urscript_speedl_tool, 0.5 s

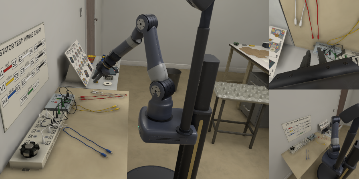R -224 639 1503, -60 80 2, 41 33 -85, 25. Base. Camera 794, 3 42 91, 100 -7 0

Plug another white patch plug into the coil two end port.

speedl(in_tool([0.190, -0.074, 0.058, 0.21, -0.23, 1.10]), a=5)
rq_move(196)
set_base([0.000, 0.000, 0.000])
